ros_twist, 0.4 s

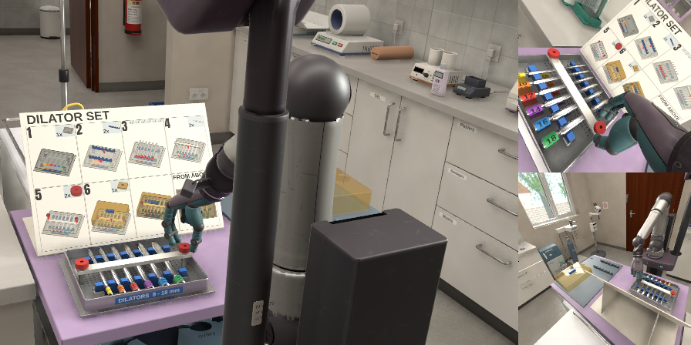R 452 11 64, -1 -1 -100, 91 41 -1, 35, tips 15 22 124, 23 71 126, 6 72 126, -10 40 66, -21 40 59. Base. Camera -612 480 679, 80 -47 -36, -48 -87 8

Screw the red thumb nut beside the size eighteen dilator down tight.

twist: {linear: {x: -0.008, y: -0.006, z: -0.008}, angular: {x: -0.02, y: 0.01, z: 1.90}}
gripper: {position: 0.035}
thumb: {thumb_x: 0.000, thumb_y: 0.000, thumb_z: 0.000}
index: {index_x: 0.000, index_y: 0.000, index_z: 0.000}
middle: {middle_x: 0.000, middle_y: 0.000, middle_z: 0.000}
ring: {ring_x: 0.000, ring_y: 0.000, ring_z: 0.000}
little: {little_x: 0.000, little_y: 0.000, little_z: 0.000}
cmd_vel: {linear: {x: 0.000, y: 0.000}, angular: {z: 0.000}}
